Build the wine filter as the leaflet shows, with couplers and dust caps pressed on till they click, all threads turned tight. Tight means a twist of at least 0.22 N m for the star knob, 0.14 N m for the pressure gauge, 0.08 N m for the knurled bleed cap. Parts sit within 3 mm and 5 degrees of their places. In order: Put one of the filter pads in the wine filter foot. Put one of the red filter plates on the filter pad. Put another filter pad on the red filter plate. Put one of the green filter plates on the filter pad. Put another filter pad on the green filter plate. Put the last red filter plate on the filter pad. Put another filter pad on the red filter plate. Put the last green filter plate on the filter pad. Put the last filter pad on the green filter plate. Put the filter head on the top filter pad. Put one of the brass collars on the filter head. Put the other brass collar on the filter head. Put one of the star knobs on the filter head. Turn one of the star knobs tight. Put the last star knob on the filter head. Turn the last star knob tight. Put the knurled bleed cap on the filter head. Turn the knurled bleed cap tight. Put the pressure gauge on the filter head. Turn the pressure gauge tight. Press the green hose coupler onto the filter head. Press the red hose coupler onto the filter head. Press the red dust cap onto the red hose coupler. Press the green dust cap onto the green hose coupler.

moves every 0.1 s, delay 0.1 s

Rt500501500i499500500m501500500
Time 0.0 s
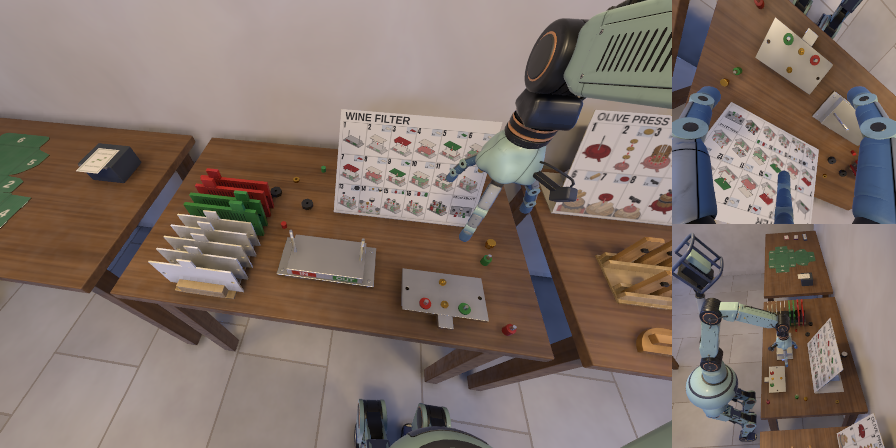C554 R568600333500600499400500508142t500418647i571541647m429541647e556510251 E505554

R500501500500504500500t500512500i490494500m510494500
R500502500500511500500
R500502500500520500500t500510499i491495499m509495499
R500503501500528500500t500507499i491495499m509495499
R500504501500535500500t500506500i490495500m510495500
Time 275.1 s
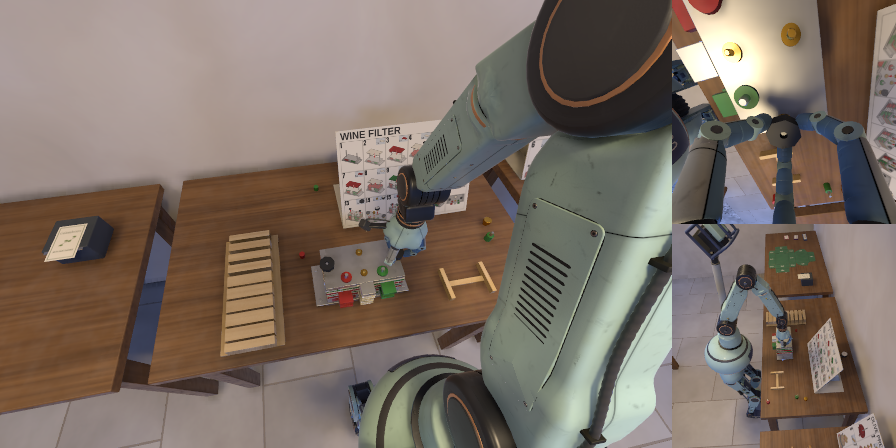C556 R539656331500600499565501576030t500477646i520512646m480512646e545517290 E490556

R500499500500559500500
R500499500500558500500
R500499500500558500500
R500499500500557500500
R500499500500559500500t500510496i487493494m513492493
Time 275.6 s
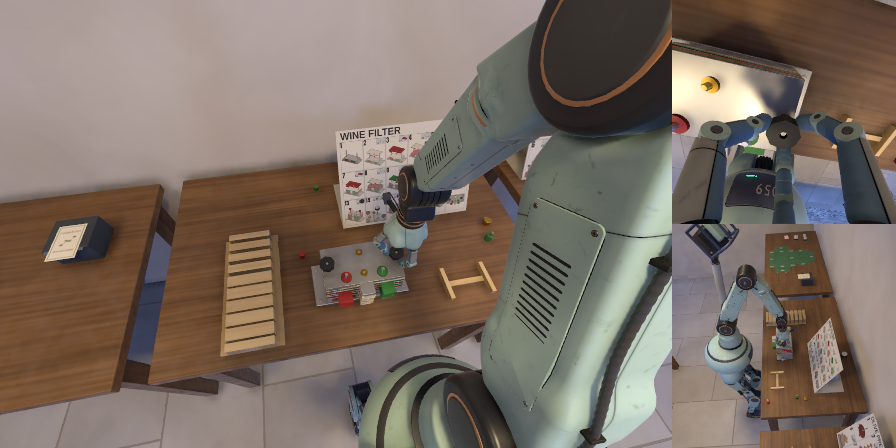C556 R539656331499600499597500477030t500477646i520512646m480511646e546516290 E490556

R500499501500559500500t500503499i496498498m505497498
R500499501501550500500t500499500i501500500m499500500
R500500500501510500500t500497500i503501500m498501500
R500500500500466500500t500496500i503501500m498501500
R500500500500446499500
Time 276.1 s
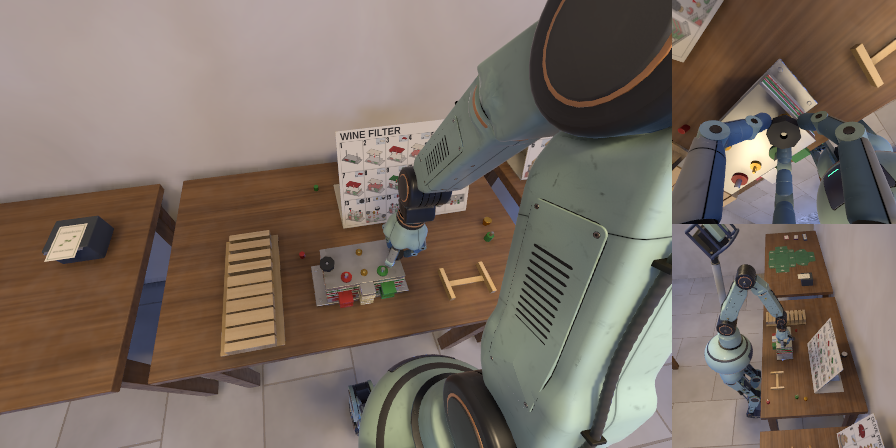C556 R539656331499600501552501414035t500475646i521513646m478513646e546516290 E490556

R500500500500442499500t500499500m498501500
R500500500500441500500t500499500i502501500m498501500
R500500500500442500500
R500500500500441500500
R500500500500441499500t500499500
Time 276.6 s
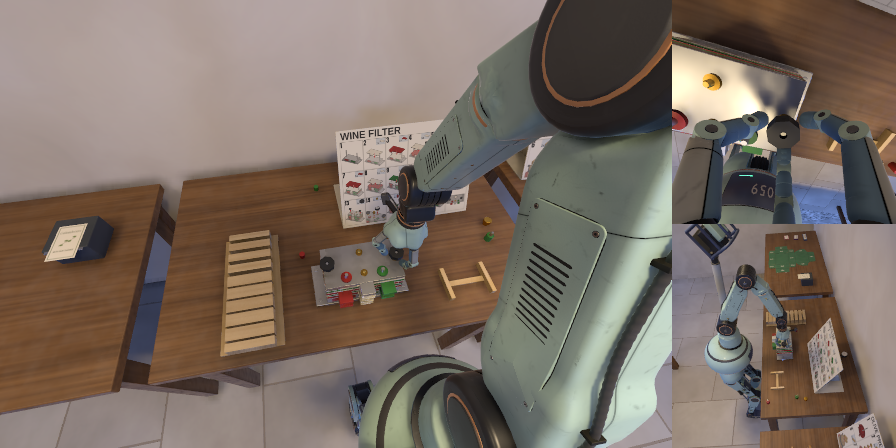C556 R539656331499600500600501504040t500472646i524515646m475514646e546516290 E490556

R500500500500441499500i501500500
R500500500500442500500
R500500500500443500500
R500500500500442500500
R500500500500441500500
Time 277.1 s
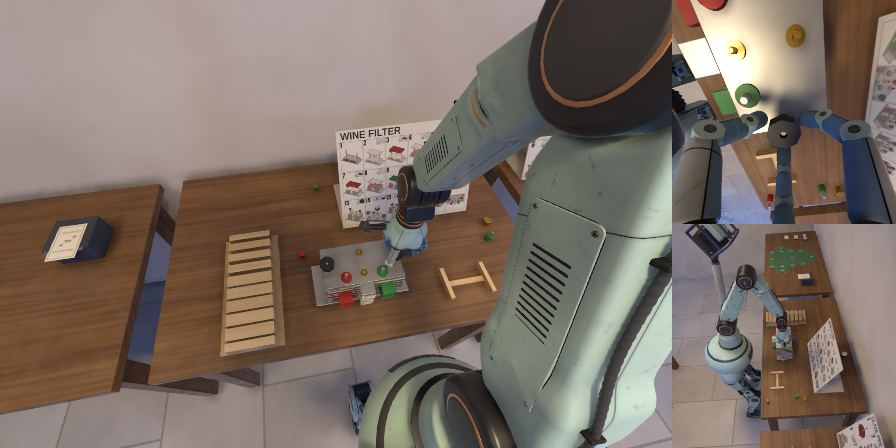C556 R539656331500600500542500591042t500471646i525515646m475514646e545516290 E490556

R500500500500441499500
R500500500500441499500
R500500500500443500500m499501500
R500500500500441500500
R500500500500441500500
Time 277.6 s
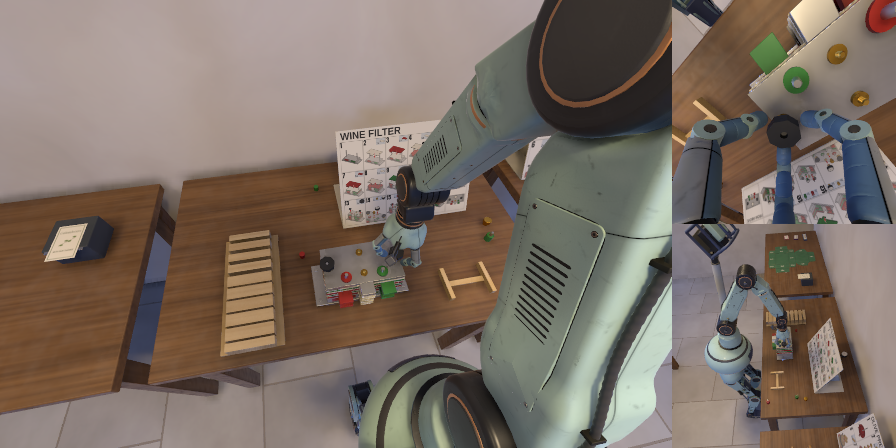C556 R539656331500600500437500578042t500471646i525515646m475514646e545516290 E490556

R500500500500442499500
R500500500500442499500t500499501
R500500500500441500500
R500500500500442500500t500504500i497498500m504497500
R500500500500442500500t500505500
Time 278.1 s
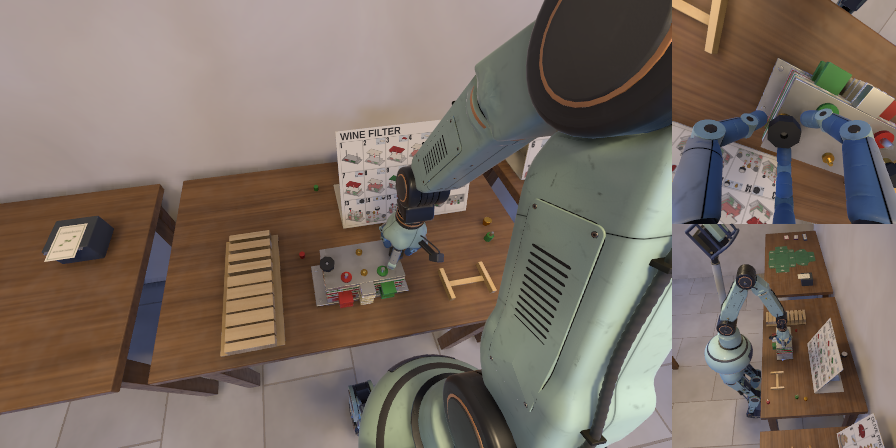C556 R539656331500600500402500479043t500470647i525515646m474515646e545516290 E490556

R500500500500446500500t500505500i497498501m504498500
R500500500501466500500t500505500i497498500m504498500
R500500500501488500500t500501500i496498500
R500500500500498500500t500505498i494497498m506497498
Rt500510496i489493495m512493494
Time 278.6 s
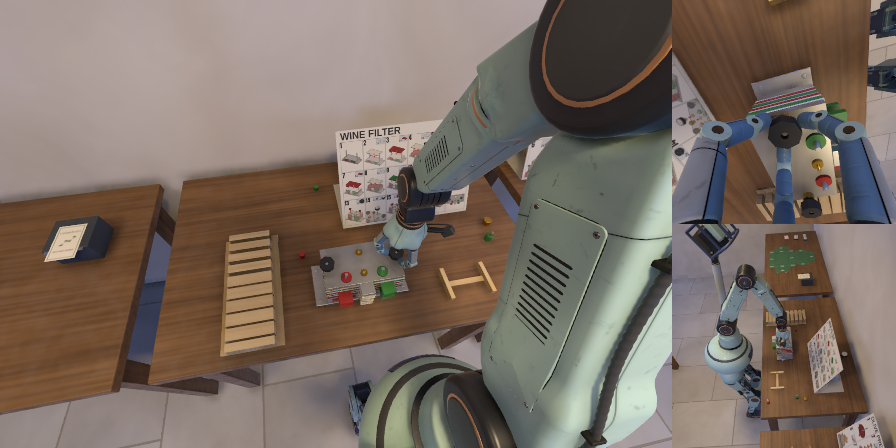C556 R539656331500600501442500418034t500475647i522513647m478512647e545516290 E490556

Rt500514494i485491492m517491491
R500500500500504500500
R500499499500525500500t500512495
R500499499500547500500m515492493
R500499500500557500500t500513494i484491492m516491492
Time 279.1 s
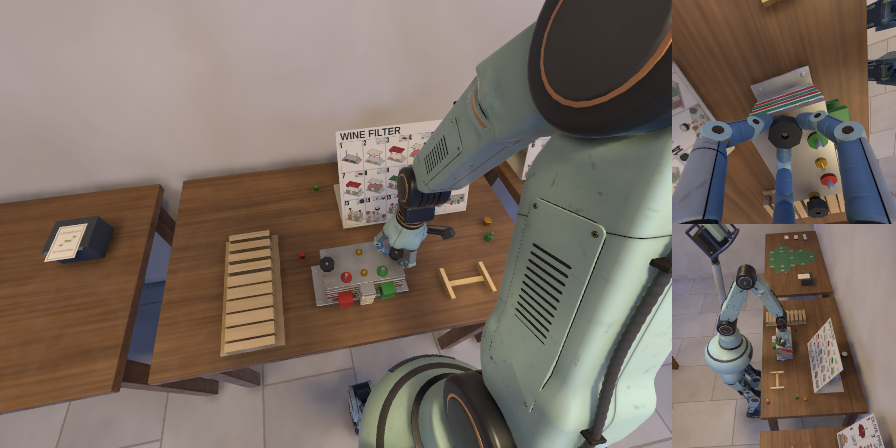C556 R539656331500600500431500428031t500477646i521512646m480511646e545516290 E490556

R500499500500558500500t500514494i483490491m517490491
R500499500500558500500
R500499500500559501500
R500499500500557501500
R500499500500557501500
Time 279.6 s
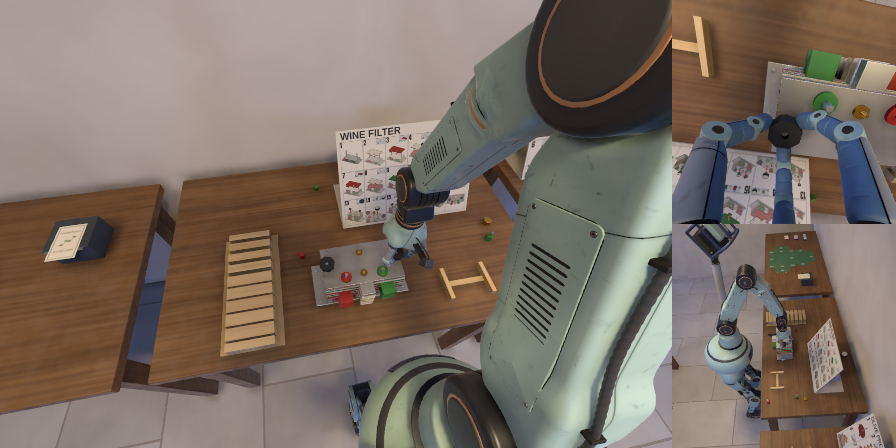C556 R539656331501600500404501529030t500477646i521511646m480511646e545516290 E490556

R499499500500558500500
R499499500500559500500
R500499501500559501500
R500499501500558501500
R500499501500558500500
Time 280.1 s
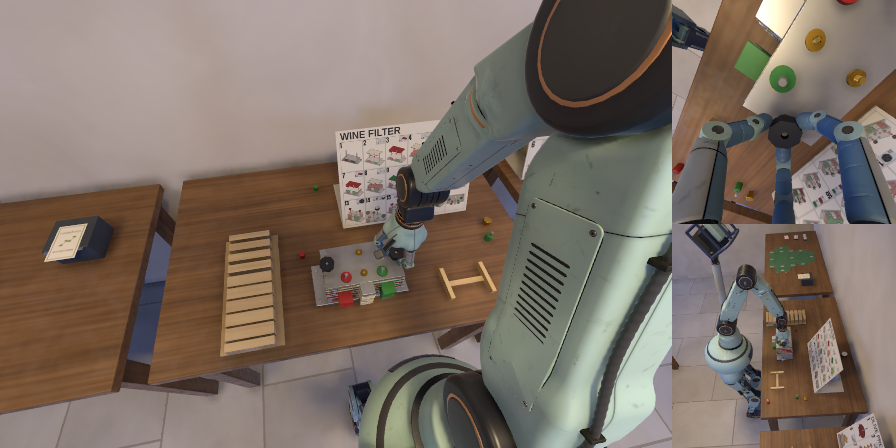C556 R539656331500600499483501599030t500477646i521511646m480511646e545517291 E490556

R500499501500559500500
R500499501500558500500
R500499501501559500500
R500499501501559500500
R500499501500558501500
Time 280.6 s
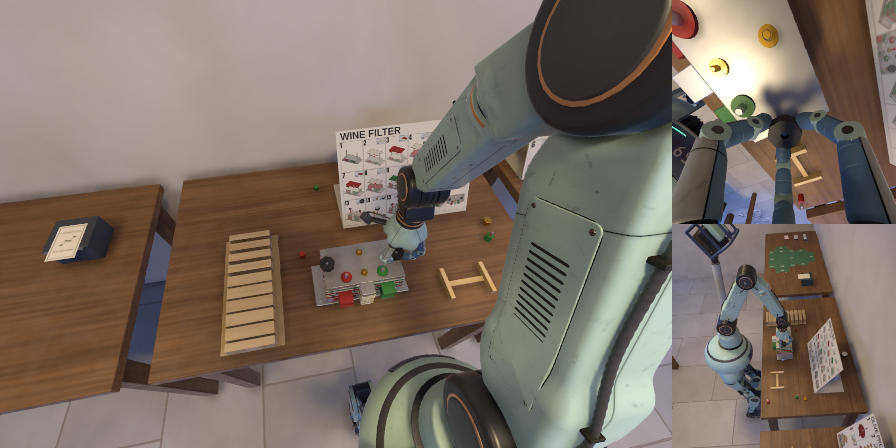C556 R539656331500600499581501559030t500477646i521511646m480511646e545517291 E490556

R501499501500559501500
R501499501500558500500
R501499501500558500500
R501499501500559500500t500511495i487493494m513494494
R501499501500559500500t500504498i495498498m505498498
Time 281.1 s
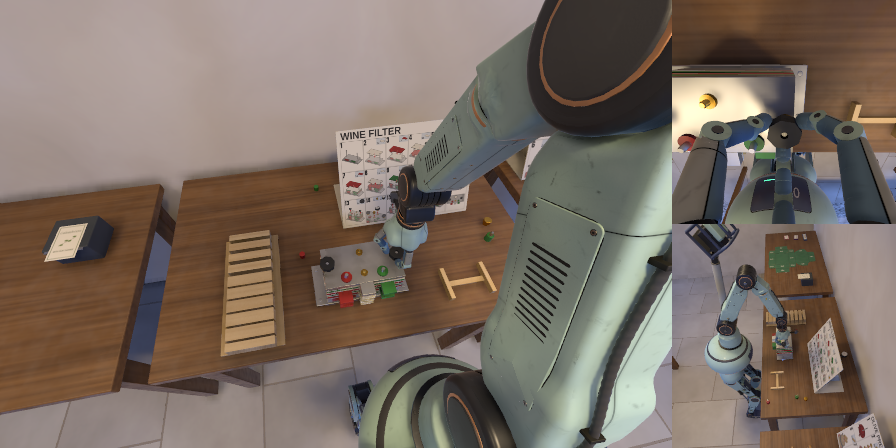C556 R539656331499600500590501455030t500477646i521511646m480510646e546517291 E490556

R501499500500551500500t500499500i501500500m499500500
R501499500500509500500t500497500i503501500m498501500
R500500500500465499500t500496500i504502500m497501500
R500500500500446499500
R500500500500443500500
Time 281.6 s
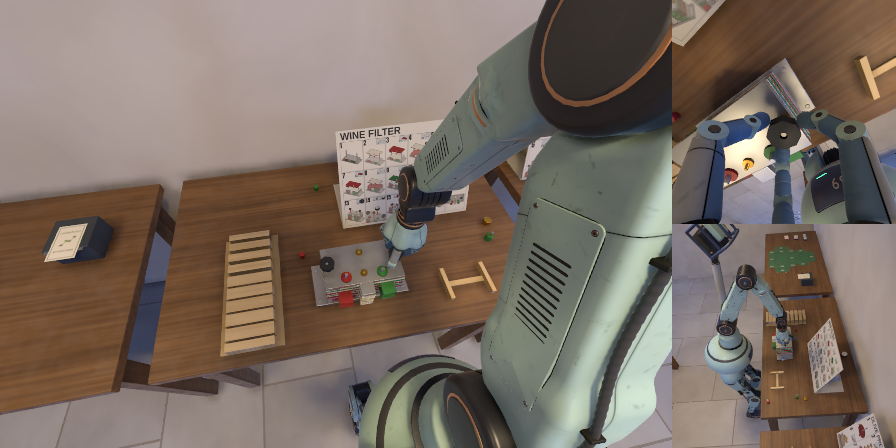C556 R539656331499600500567500425037t500473646i523512646m476512646e545517290 E490556

R501500500500442500500m499501500
R500500500500441500500t500499500i501501500m499502500
R500500500500442500500
R500500500500441500500
R500500500500442500500
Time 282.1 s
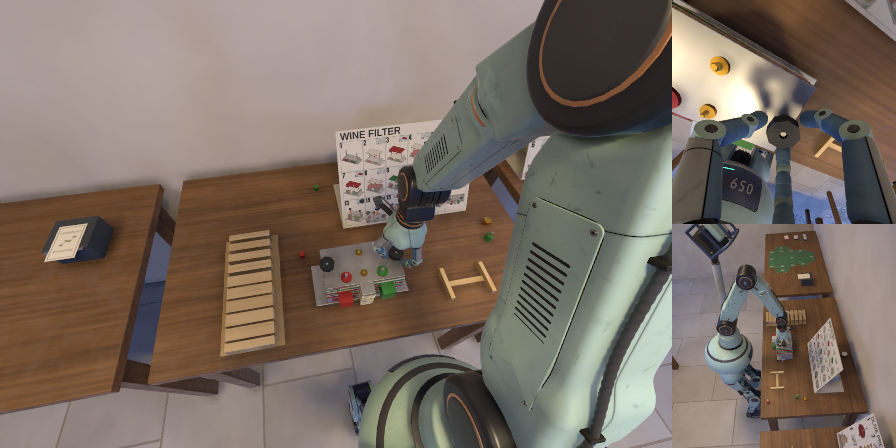C556 R539656331499600499597501526042t500471646i525514646m475514646e545517291 E490556

R500500500500443500500m500501500
R500500500500442500500
R500500500500441500500
R500500500500441500500
R500500500500442500500
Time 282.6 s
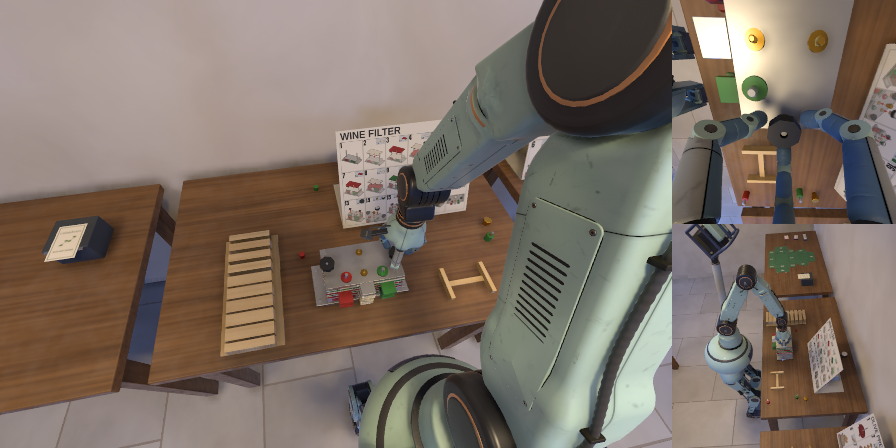C556 R539656331500600499520501598043t500471646i526514646m475515646e545517291 E490556

R500500500500442500500
R500500500501442500500
R500500500501442500500
R500500500500441499500
R500500500500442499500
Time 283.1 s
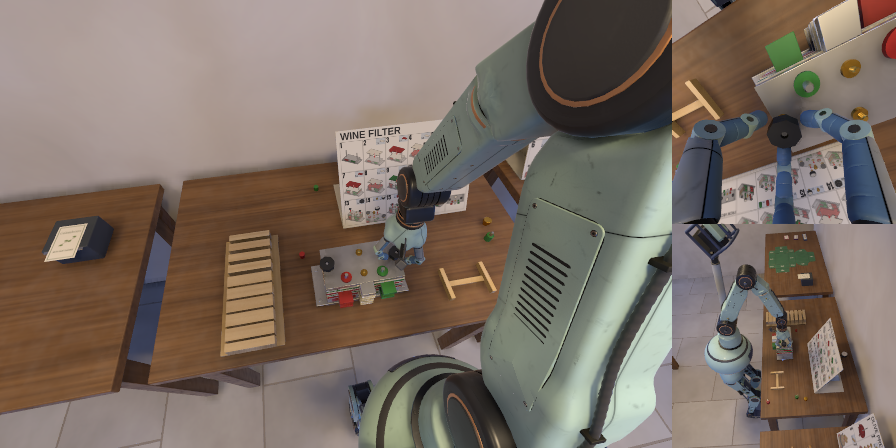C556 R539656331500600500422500562043t500471646i526514646m475515646e545517290 E490556

R500500500500442500500
R500500500500441500500
R500500500500441499500t500504500i497498500m503498500
R500500500500443499500
R500500500500446500500t500504500i496499500m503498500
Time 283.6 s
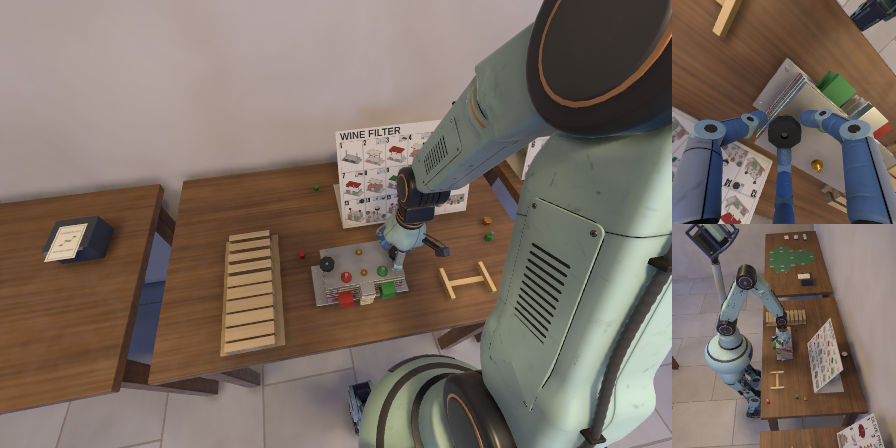C556 R539656331500600500409500458041t500471646i525514646m475514646e545517290 E490556

R500500500500466500500t500504500i496499500m503498500
R500500500500488500500t500504500i499500500m504498500
Rt500502499i497498499m503498499
Rt500506497i491494496m509495496
R500500500500504500500t500511495i485490493m515492493
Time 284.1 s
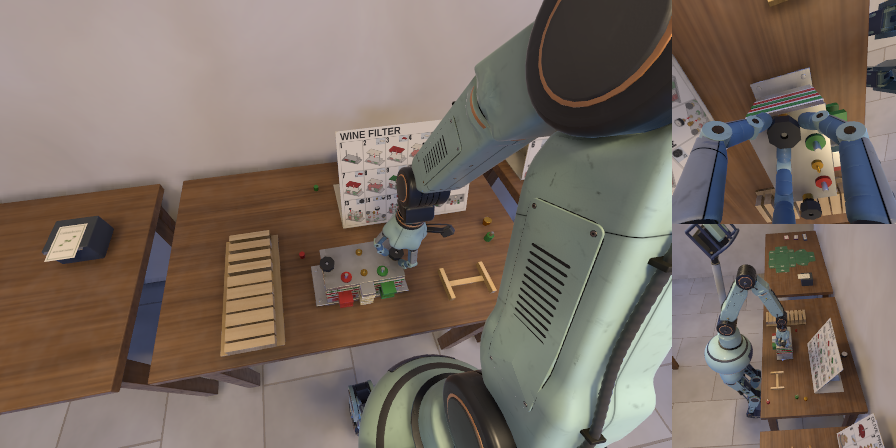C556 R539656331500600500442500418034t500476647i522514646m478512647e545517290 E490556

R500500500500524500500t500518491i477485486m523487486
R500499500500546500500t500521489i473484483m527484483
R500499500500556500500
R500499500500558500500t500522488i471484481m526482482
R501499500500557500500t500525486i468482478m529480479
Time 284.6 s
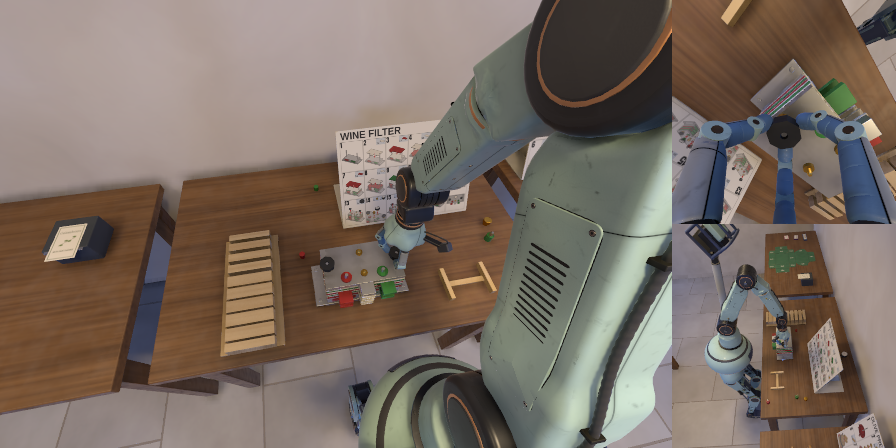C556 R539656331500600500407500464030t500478645i521512645m481513645e545517291 E490556

R501499500500559500500t500521489i473486483m524483484
R500499500501558500500t500522489i471485482m525481483
R500499500501559500500t500521489m524481483
R500499500500558501500t500522489
R500499500500558501500t500525487i467484478m527478479
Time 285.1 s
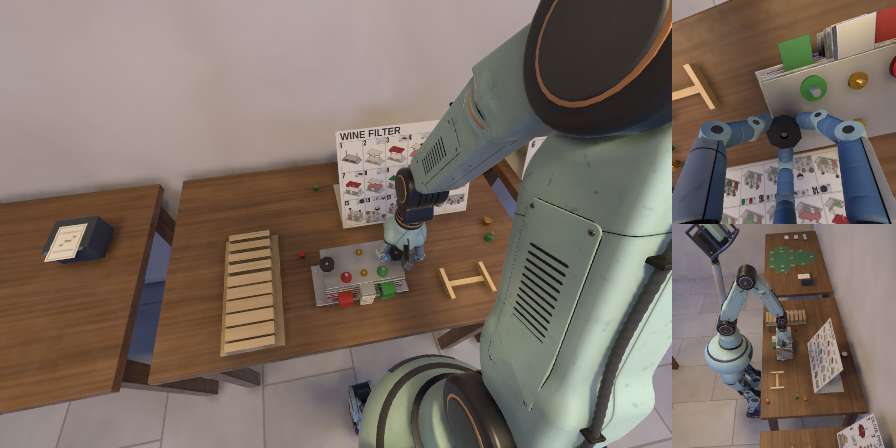C556 R539656331501600500425501566029t500478645i521511645m482513645e545517291 E490556

R500499500500557500500t500528484i463483474m530476475
R500499500500557500500t500529483i461483472m530474474
R499499500500544500500
R499500500500481500500i460485472m528473474
Ri459486472m527471474
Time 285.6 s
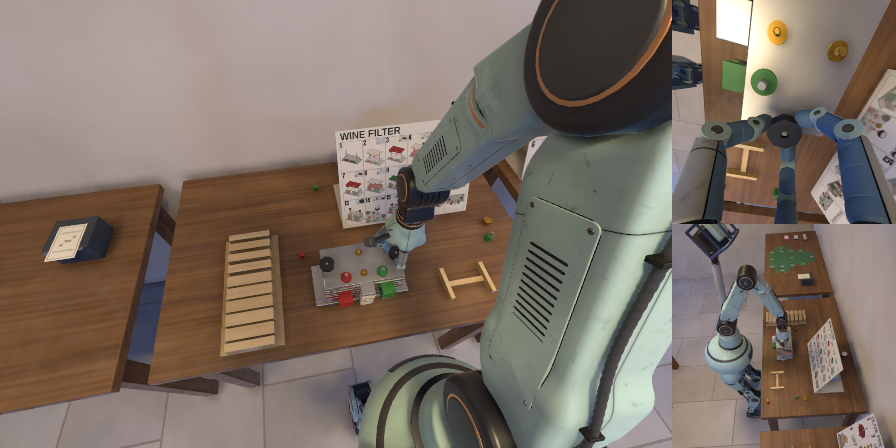C556 R539656331500600499515501599029t500478645i523508645m485515645e545517291 E490556

hold
Ri466480474m534477473
hold
R502500500500504500500
R502499500500513500500
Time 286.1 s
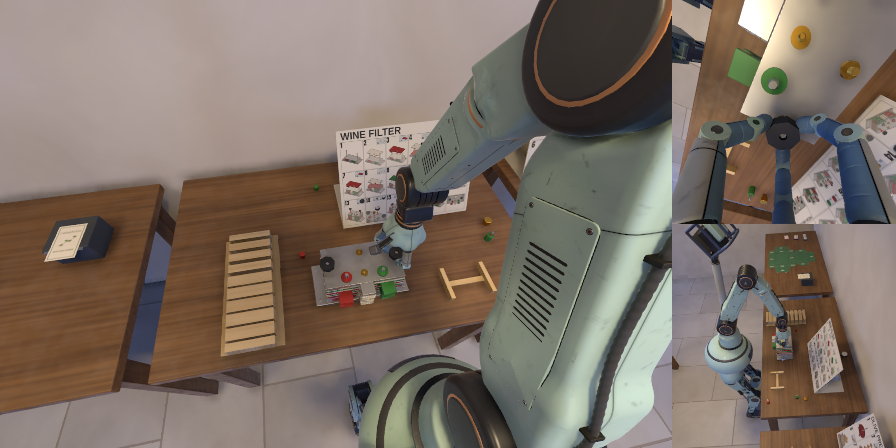C556 R539656331500600499485501599029t500478645i517514645m479510645e545517291 E490556

R502499500500520500500
R502499500500522500500
R502498500500523500500
R501498500500523500500i462484472m528472473
R499500500500494500500i460486471m526470474
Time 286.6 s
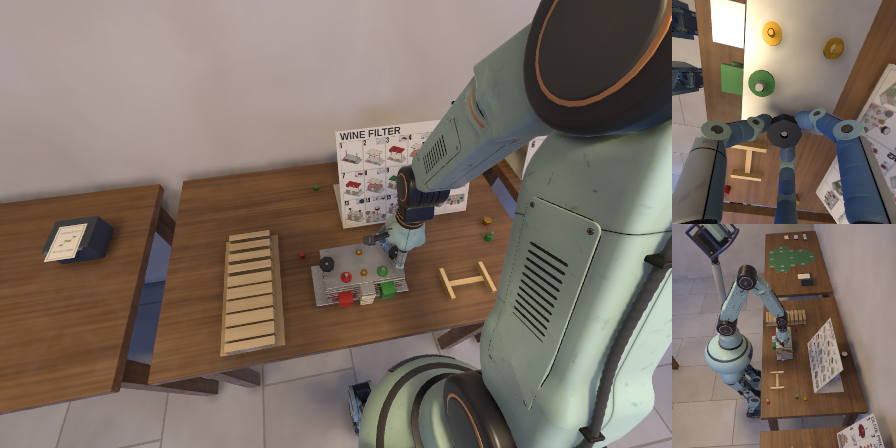C556 R539656331500600499518501598029t500478645i523508645m485515645e545517291 E490556

R499500500
hold
hold
Rt501530483i462484473m528471474
R500500500500503500500
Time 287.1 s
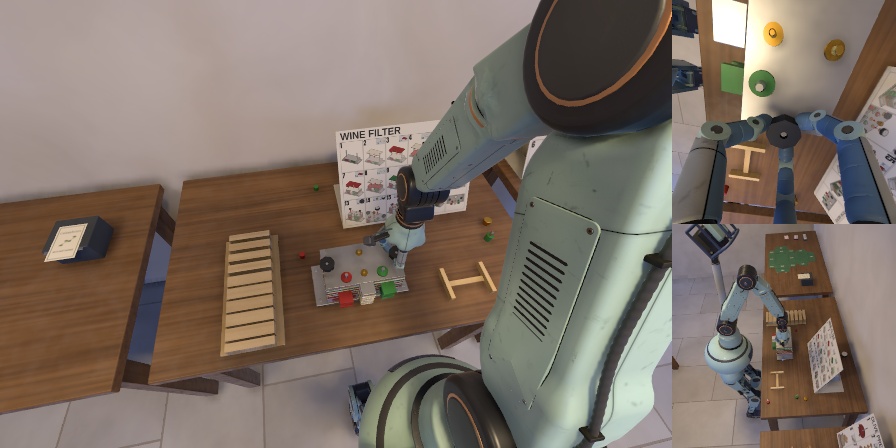C556 R539656331500600499512501599028t500477645i520511645m483513645e545517291 E490556

R500500500500509500500m527470473
R500500500500515500500
R500500500500517500500
R500500500500495500500
Rt501530482i461486473m526469473
